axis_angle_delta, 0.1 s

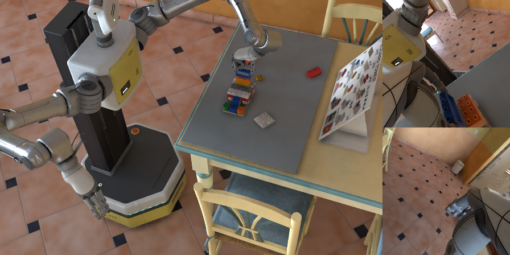R 371 -622 284, 0 0 -100, 90 -43 0, 104, tips 9 -10 133, 25 112 135, 7 113 135, -11 113 131. L 566 207 157, 0 0 -100, 100 5 0, 38, tips 12 -13 134, 17 -86 135, 7 -48 68, -11 -47 60. Base. Camera 1070 -1174 1608, -31 55 -78, 91 41 -7

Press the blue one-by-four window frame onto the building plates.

right position: 0.0 0.0 0.0
left position: -0.4 -1.8 -2.7; rotation: -0.68 0.32 -0.66 0.5; gripper: 2.2; thumb: 0.2 -3.2 -0.6; index: 0.3 3.2 -0.7; middle: 0.0 0.0 0.0; ring: 0.0 0.1 0.0
base: 0.0 0.0 0.0
